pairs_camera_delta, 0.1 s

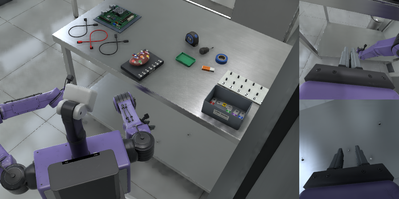R 4 161 2001, 54 0 84, 70 54 -46, 38. L -314 -36 1594, 52 -14 84, 77 50 -39, 8. Camera 1913, 4 -65 -76

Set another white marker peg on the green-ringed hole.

R: position x=+14 y=+1 z=+38 rotation rx=+2.9 ry=+1.1 rz=-0.5 | L: position x=+0 y=+0 z=+0 grip=+1
